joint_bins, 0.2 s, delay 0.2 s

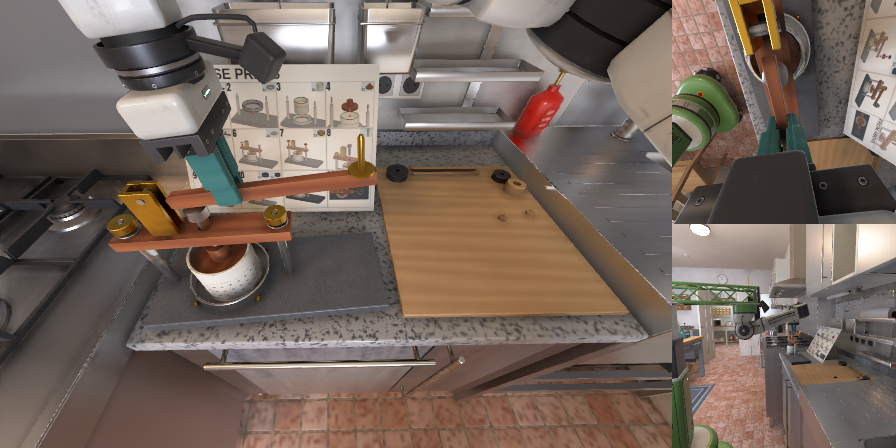R joints 16 107 -80 105 110 -100 10, 771 246 220, -1 -9 -100, 99 -16 0, 11. Torso joints 358. Base. Head -14 48. Camera 519 176 410, 65 -16 -74, -24 -97 0

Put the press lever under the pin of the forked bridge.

126 128 127 126 127 128 129 0 128 128 128 128 128 128
